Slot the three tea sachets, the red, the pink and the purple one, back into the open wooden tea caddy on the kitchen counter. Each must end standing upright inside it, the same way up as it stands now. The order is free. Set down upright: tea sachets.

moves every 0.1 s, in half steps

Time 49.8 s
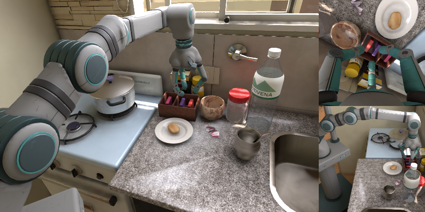C534 R516617440505600499405505532053t500463679i531518679m469518679e452547354

R480446441499500504500t500489500
R477460432500500506500e480414441
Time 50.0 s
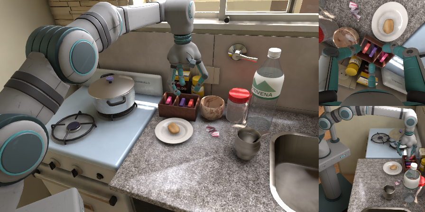C534 R514611434503600499405503532068t500456679i538522679m462522679e450538349

R477472432
R482480439501500504500
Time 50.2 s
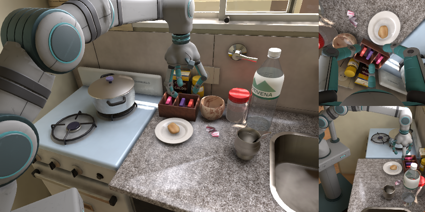C534 R511608426502600500405501532070t500456679i539522679m461522679e448529342

R484486451
R489490466499500503500
